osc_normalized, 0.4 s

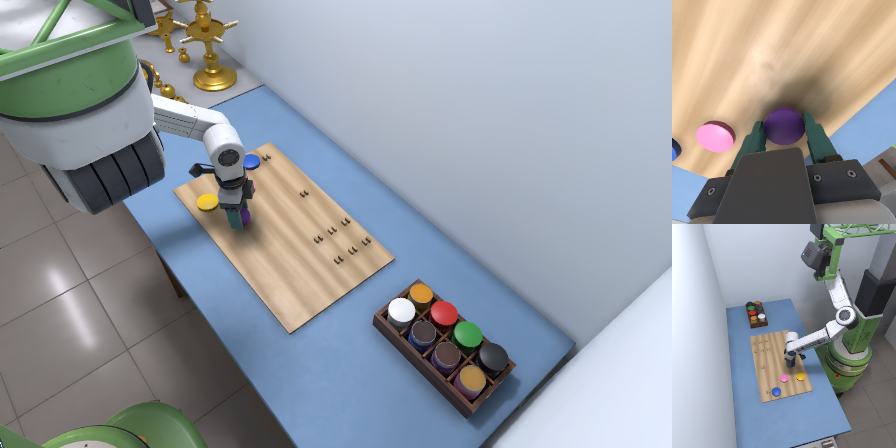R 585 253 39, 0 0 -100, -69 -72 0, 55. Base. Camera 279 -461 935, 42 47 -78, 77 -64 3

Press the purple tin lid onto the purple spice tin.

[0.114, -0.571, 0.102, 0.000, 0.000, 0.000, 0.04, 0.000, 0.000, 0.000]
